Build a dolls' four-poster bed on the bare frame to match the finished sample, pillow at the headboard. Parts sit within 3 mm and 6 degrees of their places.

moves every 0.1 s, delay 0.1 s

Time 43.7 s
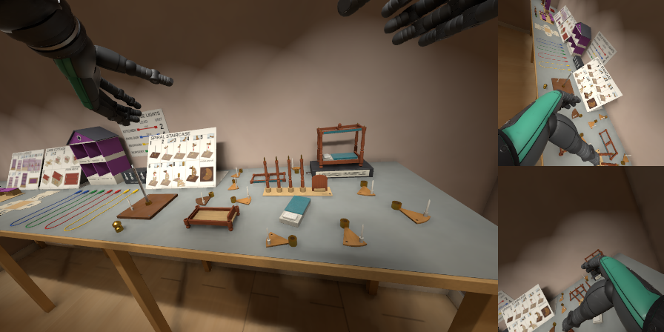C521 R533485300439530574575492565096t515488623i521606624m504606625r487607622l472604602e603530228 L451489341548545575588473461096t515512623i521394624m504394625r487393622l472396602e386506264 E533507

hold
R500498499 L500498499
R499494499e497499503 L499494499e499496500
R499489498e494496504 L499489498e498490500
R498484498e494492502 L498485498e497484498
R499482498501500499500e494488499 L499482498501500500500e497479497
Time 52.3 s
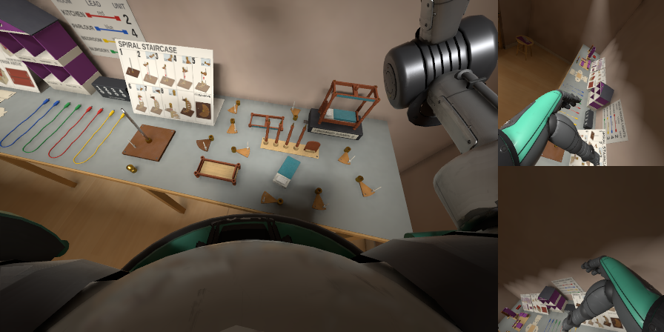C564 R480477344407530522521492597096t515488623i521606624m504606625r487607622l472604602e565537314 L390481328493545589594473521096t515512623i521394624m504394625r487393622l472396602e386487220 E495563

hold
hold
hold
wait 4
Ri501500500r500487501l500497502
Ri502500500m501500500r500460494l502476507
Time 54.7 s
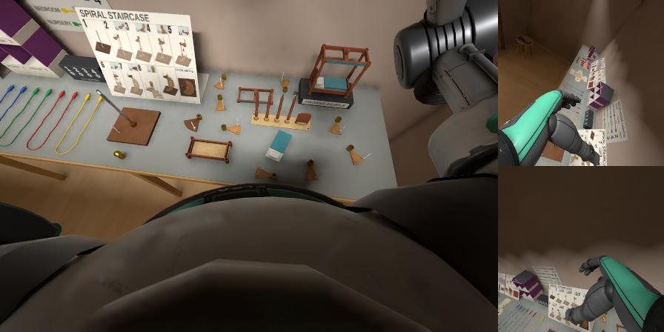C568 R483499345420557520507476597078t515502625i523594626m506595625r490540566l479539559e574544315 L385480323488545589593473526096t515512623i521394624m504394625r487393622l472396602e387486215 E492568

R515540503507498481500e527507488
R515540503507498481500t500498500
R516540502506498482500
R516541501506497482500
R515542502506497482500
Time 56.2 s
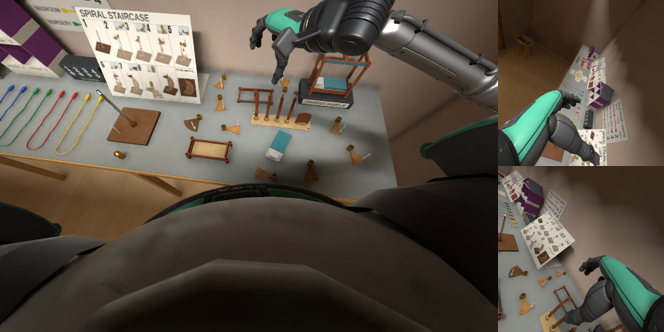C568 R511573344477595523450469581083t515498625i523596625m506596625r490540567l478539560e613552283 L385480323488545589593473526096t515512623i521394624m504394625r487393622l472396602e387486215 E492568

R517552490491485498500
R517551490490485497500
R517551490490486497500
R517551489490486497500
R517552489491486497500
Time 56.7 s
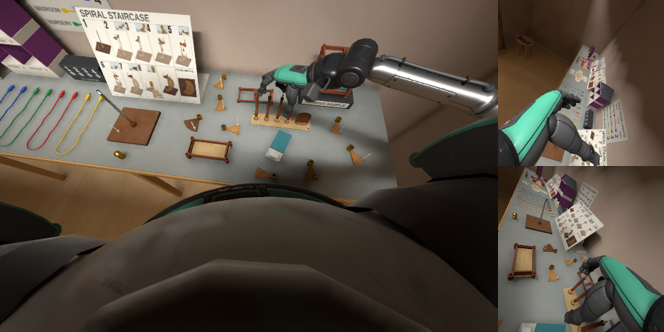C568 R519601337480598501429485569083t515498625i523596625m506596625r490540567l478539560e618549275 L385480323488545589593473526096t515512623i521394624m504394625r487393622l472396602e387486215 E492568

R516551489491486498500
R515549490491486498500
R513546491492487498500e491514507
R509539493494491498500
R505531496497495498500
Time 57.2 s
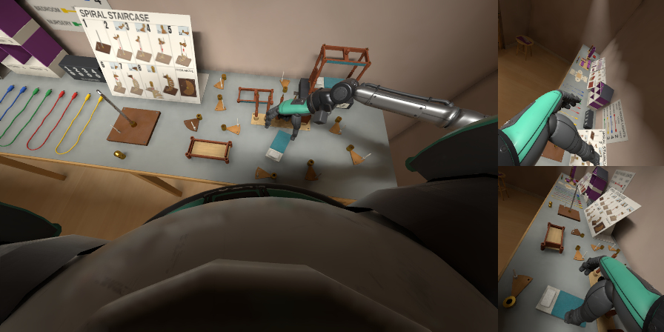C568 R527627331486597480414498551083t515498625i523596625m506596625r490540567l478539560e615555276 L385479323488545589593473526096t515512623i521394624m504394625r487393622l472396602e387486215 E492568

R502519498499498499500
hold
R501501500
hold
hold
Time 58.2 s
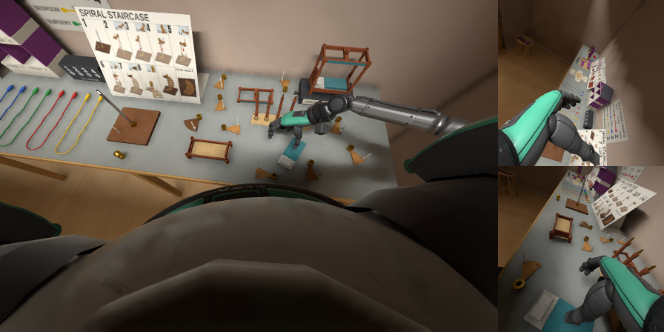C568 R532636327488597478413500549083t515498625i523596625m506596625r490540567l478539560e616556274 L385480323488545589593473526096t515512623i521394624m504394625r487393622l472396602e387486215 E492568

R510500492
R504500497500501500500
hold
hold
R505501496499501500500
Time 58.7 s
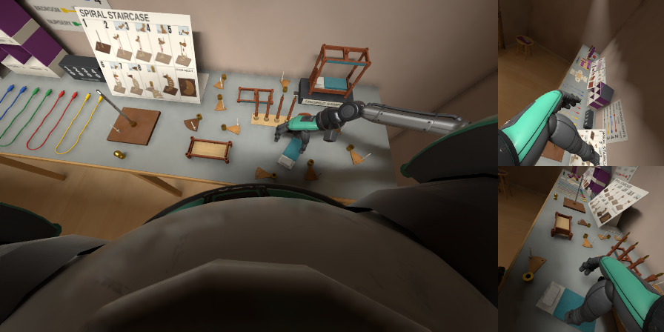C568 R536635324486597479415499553083t515498625i523596625m506596625r490540567l478539560e619552271 L385479323488545589593473526096t515512623i521394624m504394625r487393622l472396602e387486215 E492568

R511501492500502500500
R513501491500503500500
R511500492500503500500
R507500495
hold
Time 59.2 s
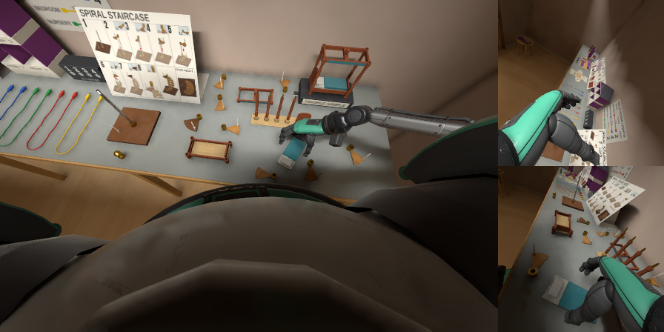C568 R541636321485597479417499556083t515498625i523596625m506596625r490540567l478539560e621548268 L385479323488545589593473526096t515512623i521394624m504394625r487393622l472396602e387486215 E492568

hold
hold
R500506501t500502500i500496500m500497500
R500513501t500504500i500495500m500495500
R499517500t500504500
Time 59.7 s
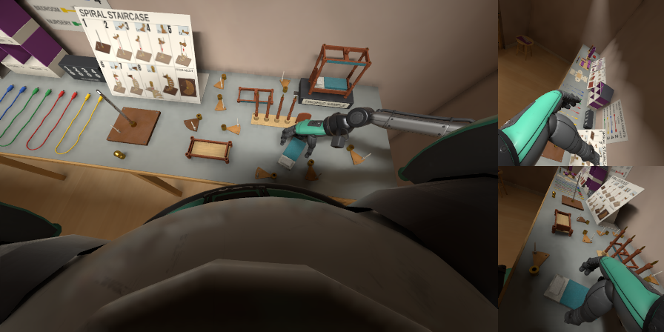C568 R542637320485597479417499556082t515498625i523595625m506595625r490540567l478539560e622548268 L385479323488545589593473526096t515512623i521394624m504394625r487393622l472396602e387486215 E492568

R499517500i500497500m500499500r500500499l500500499
R500517500t500507501i500496501m500497500r500500497l501500498
R500514500t500501500i500500501m500499500r500500499l501500500
R500508500i500501500r500500501
R500503500500500500500
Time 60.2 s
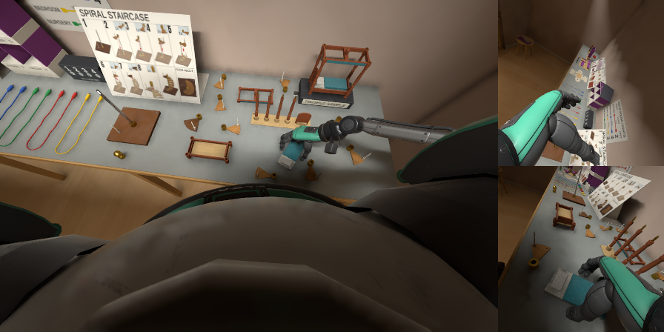C568 R541645320485597479417499556069t515505625i523589626m506590625r490540565l479539559e619554269 L385479323488545589593473526096t515512623i521394624m504394625r487393622l472396602e387486215 E492568

hold
hold
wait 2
R500499501
hold
hold
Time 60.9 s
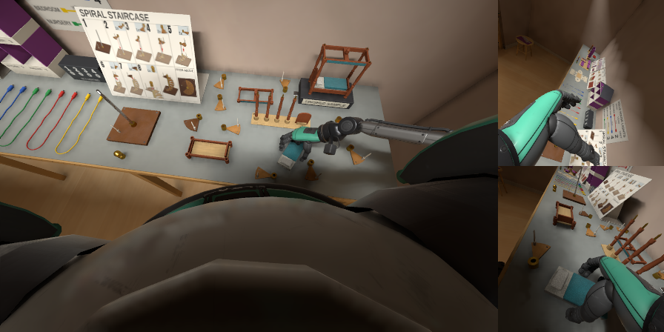C568 R541646321485597479417499556072t515503625i523590625m506590625r490540566l479539560e619554269 L385479323488545589593473526096t515512623i521394624m504394625r487393622l472396602e387486215 E492568

R500499500
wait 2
Rt500504500i500494500m500495500
hold
Rt500504500i500495500m500495500
Rt500504500i500495500m500495500
Ri500495500m500495500
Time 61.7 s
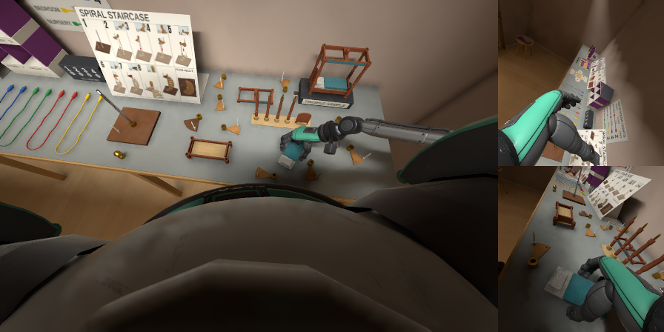C568 R541646321485597479417499556064t515506625i523585625m506586625r490540566l479539560e619554269 L385479323488545589593473526096t515512623i521394624m504394625r487393622l472396602e387486215 E492568

Rt500504500i500495500m500495500
Rt500504500i500495500m500495500
Rt500501500i500499500m500499500
Rt500505500i500498500m500498500r500500499l500500499
Rt500509500i500497500m500497499r500500497l500500497
hold
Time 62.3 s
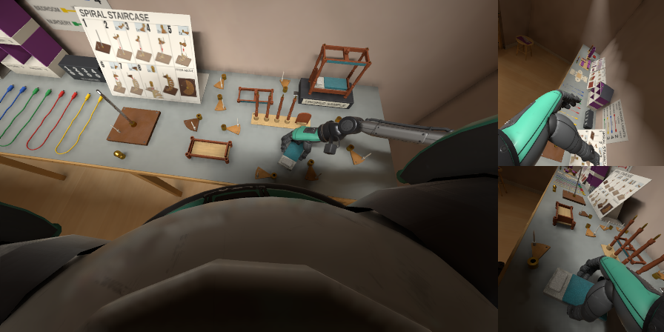C568 R541646321485597479417499556057t515509625i523580625m506581626r490540566l479539559e619554269 L385479323488545589593473526096t515512623i521394624m504394625r487393622l472396602e387486215 E492568

Rt500510500i500495500m500496499r500500497l501500497
Rr500500497l501500498
Rt501509499m500495499l501500498
Rr500500497l500500498
R500495500
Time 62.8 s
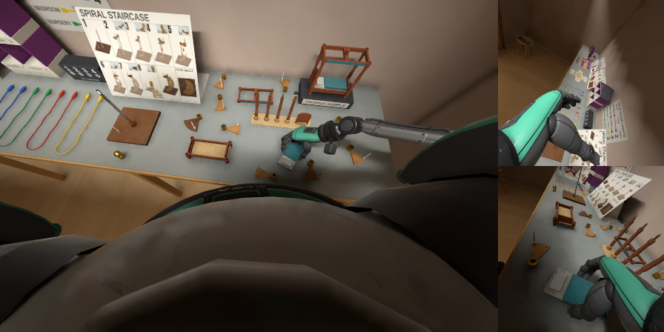C568 R541646321485597479417499556055t515510625i524580626m506580625r490540561l479540555e619554269 L385479323488545589593473526096t515512623i521394624m504394625r487393622l472396602e387486215 E492568

R500485500r500501497l500500498
R500473500500503500500
R501462499500509500500r500501498l500501498
R497456499500514500500
R491454500500516500500r500501498
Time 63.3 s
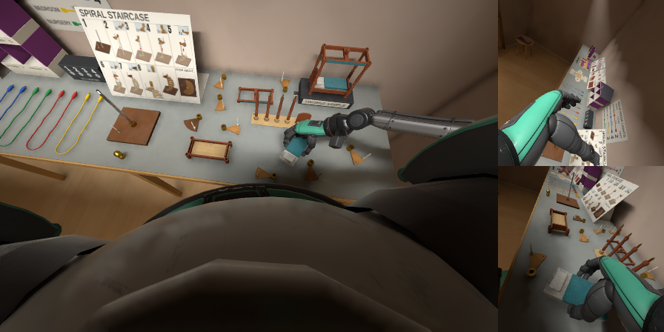C568 R541633320483597480422499563055t515510624i524580626m506580625r490541558l479540552e622547267 L385479323488545589593473526096t515512623i521394624m504394625r487393622l472396602e387486215 E492568

R481462500499517500500
R468474500499518501500r499501499l500501499
R457486501500518501500
R450494503500518500500
R448498504500517500500
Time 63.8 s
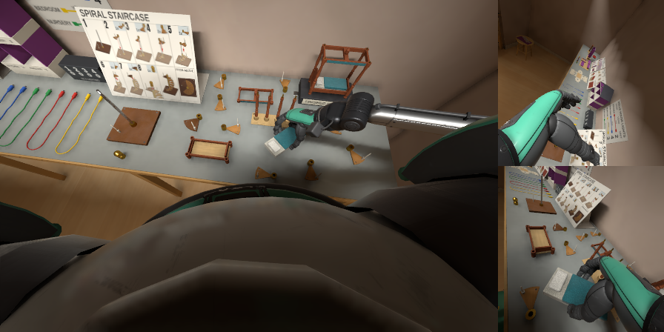C568 R526619321478597486445500584055t515510624i524580626m506580625r490542556l478542551e623545267 L385479323488545589593473526096t515512623i521394624m504394625r487393622l472396602e387486215 E492568

R447499503500517500500e466555520
R447500502501517500500e458554520
R446500501501517500500
R446501501500517500500
R446501501500516500500
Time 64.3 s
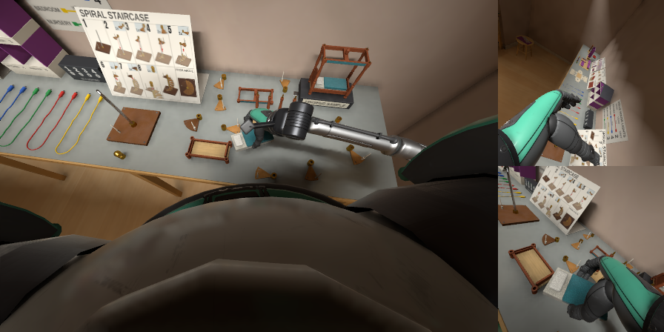C568 R499618323474596493473500596055t515510624i524580626m506580625r490542556l478542551e604573277 L385480323488545589593473526096t515512623i521394624m504394625r487393622l472396602e387486215 E492568

R446500501500516500500
R447501501500516499500e433526511
R448502501500516499500e434518509
R449504501501515500500e436512505
R457511500501513500500e446507499
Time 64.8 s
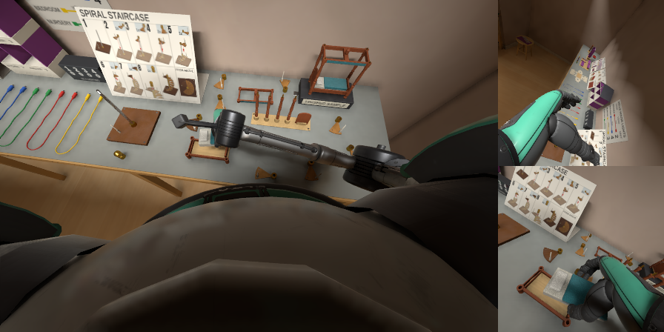C568 R471619324474596500502500600055t515510624i524580626m506580625r490542556l478542551e570589283 L385480323488545589593473526096t515512623i521394624m504394625r487393622l472396602e387486215 E492568

R468521500501510500500
R482527501500506500500
R493527500
R500519500
R501509499
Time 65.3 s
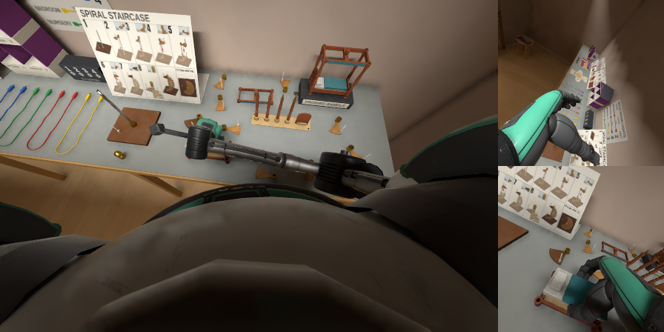C568 R459630325474597504515500599055t515510624i524580626m506580625r490542556l478542551e552592281 L385480323488545589593473526096t515512623i521394624m504394625r487393622l472396602e387486215 E492568

R501503500
hold
hold
R501505500
R502511500501501500500
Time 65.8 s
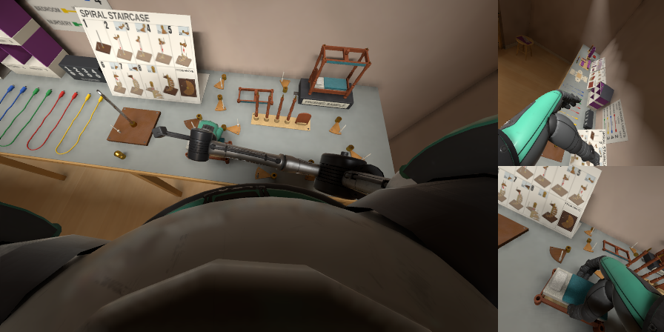C568 R459632325474596504515500599055t515510624i524580626m506580625r490542556l478542551e552593280 L385480323488545589593473526096t515512623i521394624m504394625r487393622l472396602e387486215 E492568

R502513499
R502511499
R502507500
hold
hold
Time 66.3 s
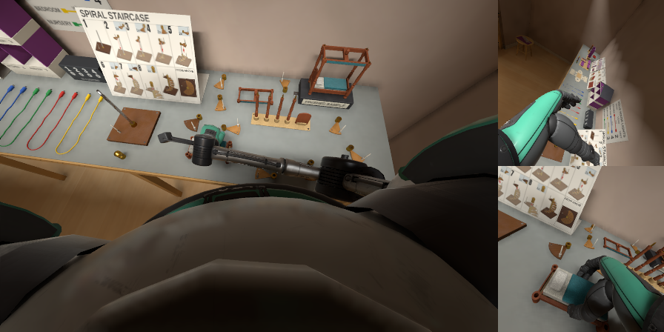C568 R460637325474596505516499599055t515510624i524580626m506580625r490542556l478542551e553594279 L385480323488545589593473526096t515512623i521394624m504394625r487393622l472396602e387486215 E492568

hold
R500500500499500501500
R501501500
R501503500
R500505500
R500505500
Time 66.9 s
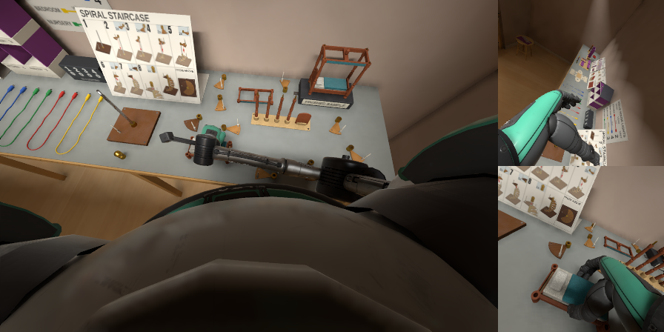C568 R460638325473596504516500599055t515510624i524580626m506580625r490542556l478542551e553594279 L385480323488545589593473526096t515512623i521394624m504394625r487393622l472396602e387486215 E492568

R500505500e500499502
Re500499503
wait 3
Rt500507500i499496500m500497500r500501500
Rt500502500i500499500m500499500
Rt500499500i500501500m500501500r500499500
Rt500499500i500502500r500499500
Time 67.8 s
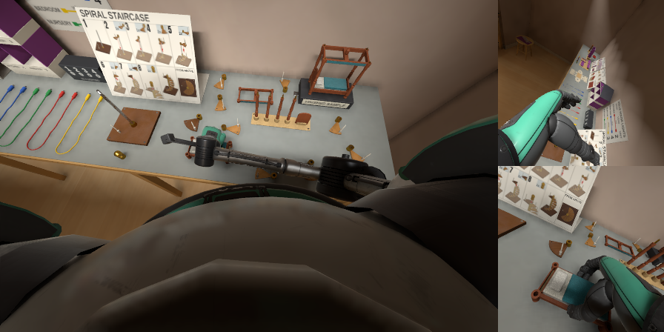C568 R460640325473596504516500599056t515509624i524580626m506580625r490543556l478542551e554594279 L385480323488545589593473526096t515512623i521394624m504394625r487393622l472396602e387486215 E492568

Rt500498500i500502500m500502500
Rt500498500i500503500m500503500
Rt500495500i500507500m500508500r500500501l500499501
Rt500495500i500508500m500510500r500498503l501498503
Rt500497500r500499506l501498505
Rm500502500
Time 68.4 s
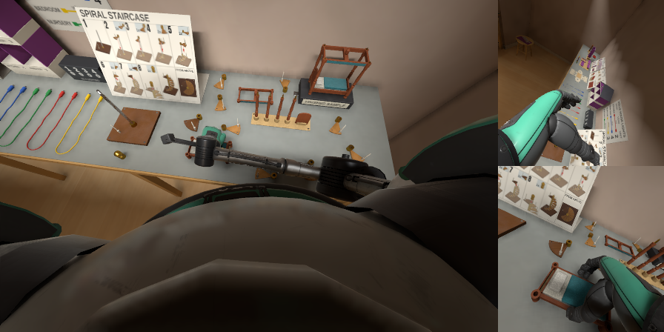C568 R460640325473596504516500599069t515504624i524588626m506588625r490541558l478540552e554594279 L385480323488545589593473526096t515512623i521394624m504394625r487393622l472396602e387486215 E492568

Rr500500503
Rr500500502l500500502
R500499500t500501500r500500502
R500494500r500500502l500500502
R500489500r500500502
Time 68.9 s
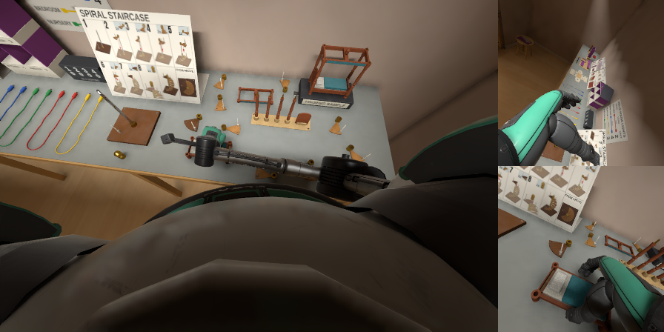C568 R460639325473596504516500599072t515503624i524590626m506591625r490540564l478539558e553594279 L385480323488545589593473526096t515512623i521394624m504394625r487393622l472396602e387486215 E492568

R500487500r500500502l501500502
R500488500
R500492500
hold
hold
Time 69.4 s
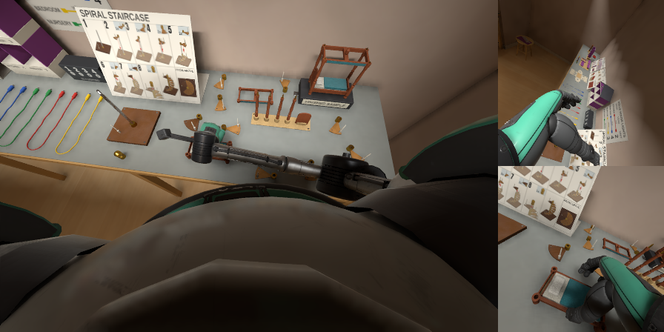C568 R460634325473596504516500599072t515503624i524590626m506591625r490540566l479539560e554593280 L385480323488545589593473526096t515512623i521394624m504394625r487393622l472396602e387486215 E492568

hold
R501489499502501499500t500506500i500496500m500494500
R505479498503501499500t500511500i500491500m500489500
R521479495505500498500t500512500i500490500m500488500
R539486493506501496500t500511500i500490500m500488500e535498499
R550492490507501496500t500510500i500489500m500488500e545497496
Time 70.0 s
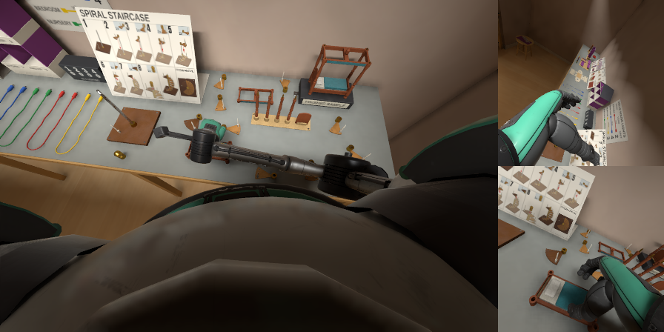C568 R464628324475596508516496599054t515513624i524582626m506581625r490540566l479539560e557593280 L385480323488545589593473526096t515512623i521394624m504394625r487393622l472396602e387486215 E492568

R553495489507501496500t500509500i500487500m500489500e549495492
R554498489507501496500t500509500i500494500m500495500e550493489
R554498489506501496500t500503500i500494500m500497500e550488488
R554498489506501496500t500503500e550484487
R554498489507501496500t500502499i500496499m500497499e550479486
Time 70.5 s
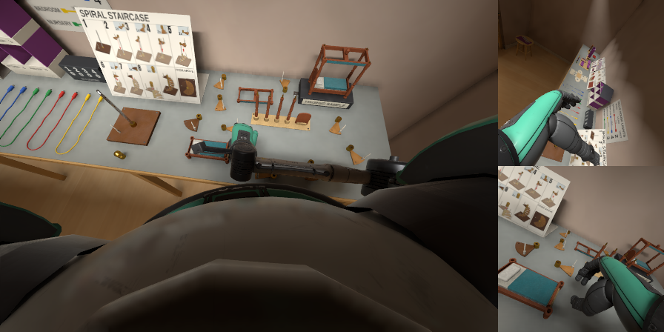C568 R491625319481596521517482597028t515526625i524569626m506568625r490540566l479539560e581590276 L385480323488545589593473526096t515512623i521394624m504394625r487393622l472396602e387486215 E492568

R554498490507501496500t500501500i500499500m500499500
R554498490506501496500t500501500
R554497491506501496500i500501500
R554497495506501496500
R553497502504500496500
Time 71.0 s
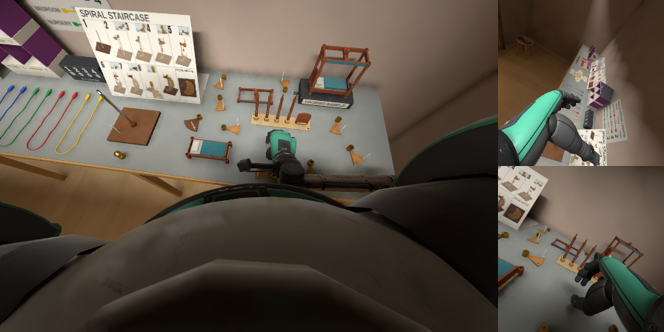C568 R519623314488594533517470594024t515527624i524566626m506566625r490540566l479539560e606576267 L385480323488545589593473526096t515512623i521394624m504394625r487393622l472396602e387486215 E492568

R552497511502500496500
R547496522500501496500
R541496533497501496500
R531496544494500496500
R523496550492500496500
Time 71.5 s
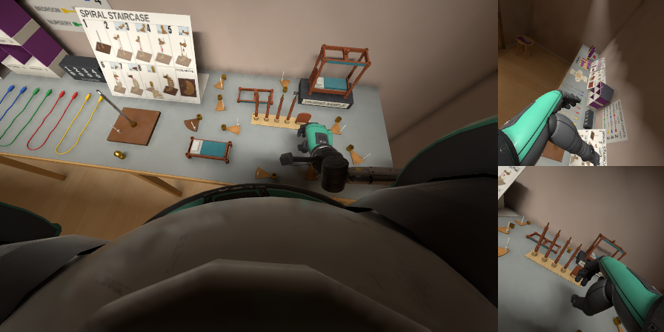C568 R545622322495594535516467593024t515527624i524566625m506566625r490540566l479539560e621553263 L385480323488545589593473526096t515512623i521394624m504394625r487393622l472396602e387486215 E492568

R516496553491500497500e497494516
R512496554491500498500
R510498552491500498500
R508501547492500498500
R506508532494500499500
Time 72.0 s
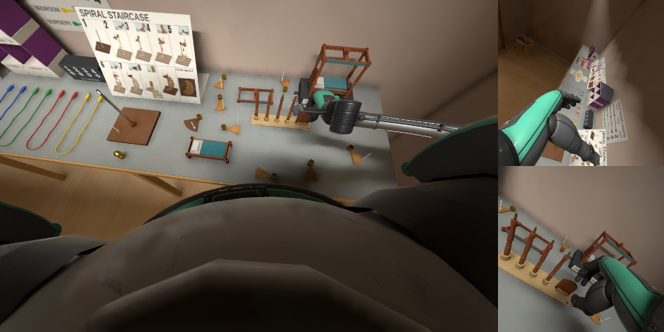C568 R554621349500598519513481597024t515527624i524566625m506566625r490540566l479539560e620550271 L385479323488545589593473526096t515512623i521394624m504394625r487393622l472396602e387486215 E492568

R503513517
R501511505
R500504500500500500500
R500500499
hold
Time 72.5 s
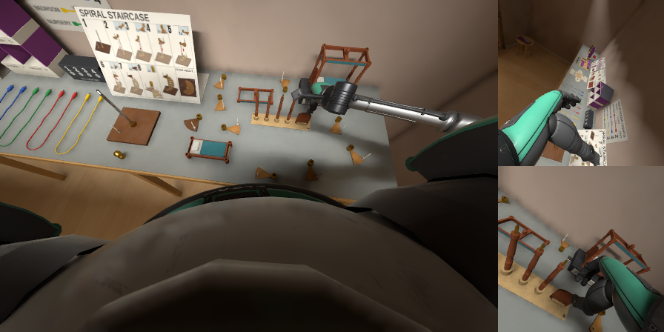C568 R556625358500599514513487598024t515527624i524566625m506566625r490540566l479539560e616554275 L385479323488545589593473526096t515512623i521394624m504394625r487393622l472396602e387486215 E492568

R500501500t500503500i500497500m500497500
R499507499t500505500i500495500m500495500
R498513498500499499500i500495500
R499518498t500504499i500498499m500498499l500500499
R500519499t499501500i500499500m500499500l499500500
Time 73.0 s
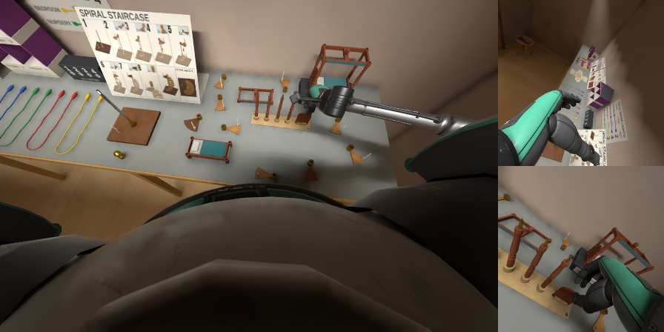C568 R555629357501599514512486598015t516532624i524561625m506562625r490540566l479539560e616556275 L385479323488545589593473526096t515512623i521394624m504394625r487393622l472396602e387486215 E492568

R499518499t500502500i500499500m500498500l500500499
R500515500t500505498i499496499m500497499r500500497l500500498
R500509500t500500501i500499500m501500500r500500501l501500500
R500503500t500499500i500501500m500501500r500500501
hold
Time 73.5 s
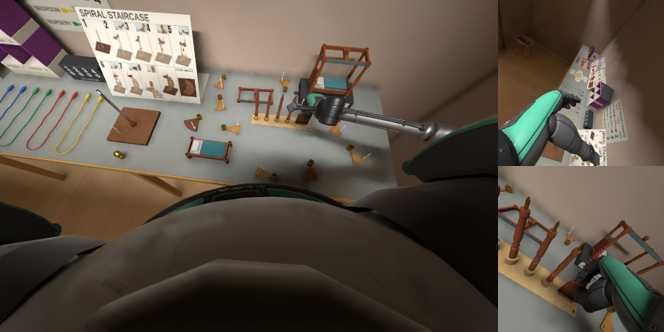C568 R555636357501599514512486598010t515535624i523559625m507560625r490540565l479539559e614560275 L385479323488545589593473526096t515512623i521394624m504394625r487393622l472396602e387486215 E492568

Rt500499500
Rt499501501i499498500m499498500
Rt500506499i499496499m499496499
Rt501508498
Rt502508498i499496499m499496499
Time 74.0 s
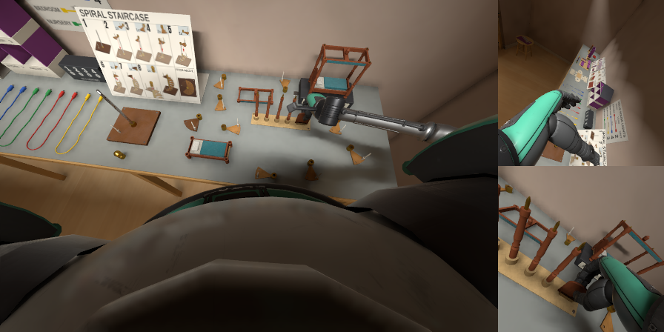C568 R555636357501599514512486598006t515536624i523558624m505558624r490540566l479539559e614560275 L385479323488545589593473526096t515512623i521394624m504394625r487393622l472396602e387486215 E492568

Rt501507498i499496499m499496498
Rt501508497
Rt501508497m500496498
hold
hold
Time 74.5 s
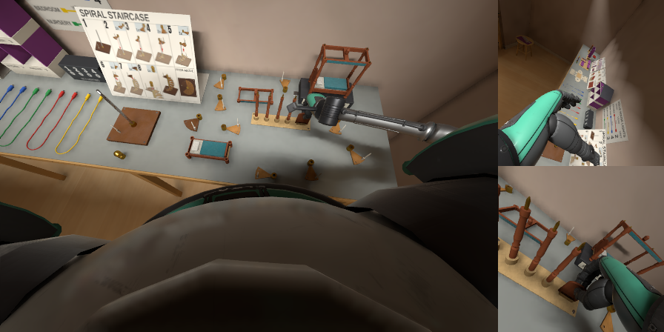C568 R555636357501599514512486598001t516541623i522556624m504556624r490540566l479539559e614560275 L385479323488545589593473526096t515512623i521394624m504394625r487393622l472396602e387486215 E492568

hold
R500489500
R500477500500499500500
R499463499501495500500
R497457494500490500500
R487462481500485500500
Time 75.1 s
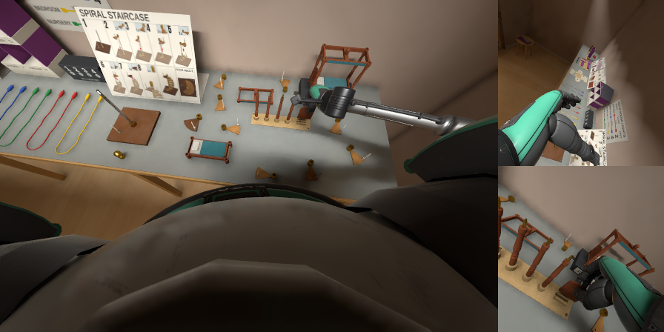C568 R555625357501599515507485599000t516541623i522557624m504555623r490540566l479539559e616555275 L385479323488545589593473526096t515512623i521394624m504394625r487393622l472396602e387486215 E492568

R477474467500483500500
R470488457499483500500
R467496455499484500500
R462500459499483500500e500500500
R457501464499482500500
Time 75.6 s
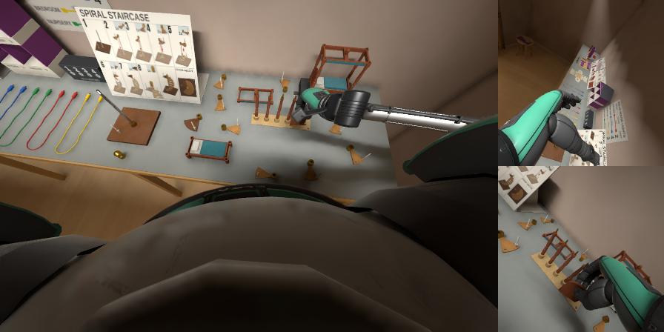C568 R541616338497599514478486597000t516541623i522557624m504555623r490540566l479539559e621546270 L385479323488545589593473526096t515512623i521394624m504394625r487393622l472396602e387486215 E492568

R452501473500481500500
R449501480499480500500
R447501487499480500500
R446500492500480501500
R445500496500481501500e471523527
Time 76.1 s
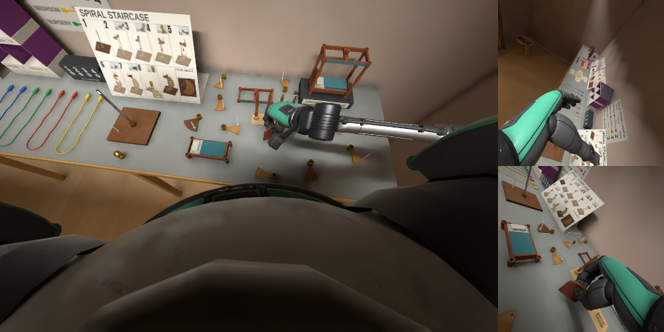C568 R515616327493599512446486583000t516541623i522557624m504555623r490540566l479539559e615556276 L385479323488545589593473526096t515512623i521394624m504394625r487393622l472396602e387486215 E492568

R444499499500481500500e467519531
R444499501500480500500
R444500501500480500500
R445499501500481501500
R445499501499481501500
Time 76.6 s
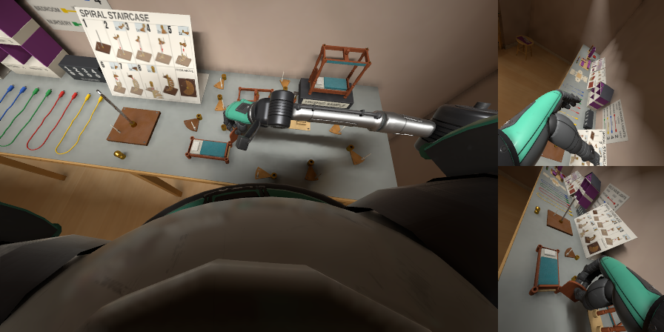C568 R486616326489599508420486559000t516541623i522557624m504555623r490540566l479539559e597567291 L385480323488545589593473526096t515512623i521394624m504394625r487393622l472396602e387486215 E492568

R445499501499481501500
R444500501500481500500e453496527
R445500502500481500500
R446501502500481501500
R451507502500483501500
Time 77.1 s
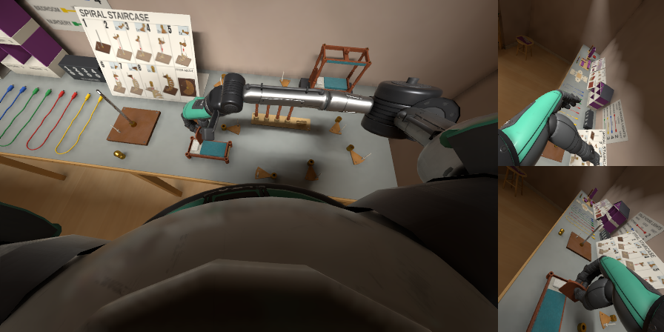C568 R457616326487599503405487528000t516541623i522557624m504555623r490540566l479539559e573566306 L385479323488545589593473526096t515512623i521394624m504394625r487393622l472396602e387486215 E492568

R459514502500486501500
R475520501500491501500
R492522501
R501516501
hold
